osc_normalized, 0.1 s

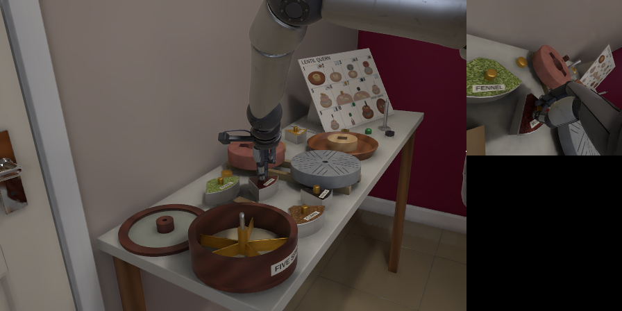R 524 -317 46, 0 0 -100, 42 -91 0, 7, tips 13 29 105, 20 49 106, 6 49 105, -8 36 48. Base. Camera 130 413 418, 51 -78 -36, -85 -53 -5

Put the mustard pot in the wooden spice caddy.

[-0.003, -0.008, 0.006, 0.000, 0.000, 0.000, 1.00, 0.000, 0.000, 0.000, 0.000, 0.000, 0.000, 0.000, 0.000, 0.000, 0.000, 0.000, 0.000, 0.000, 0.000, 0.000]
